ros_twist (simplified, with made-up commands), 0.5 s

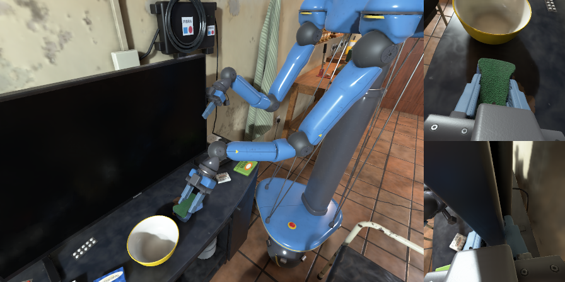R 608 40 980, 58 58 -58, 71 -71 0, 33. L 670 369 781, 53 52 -67, 71 -71 0, 43. Camera 612 846 1370, -5 -83 -55, -100 6 0

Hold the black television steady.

right_twist: {linear: {x: 0.000, y: 0.000, z: 0.000}, angular: {x: 0.00, y: 0.00, z: 0.00}}
right_gripper: {position: 0.029}
left_twist: {linear: {x: -0.019, y: 0.020, z: 0.122}, angular: {x: 0.00, y: 0.00, z: 0.00}}
left_gripper: {position: 0.043}
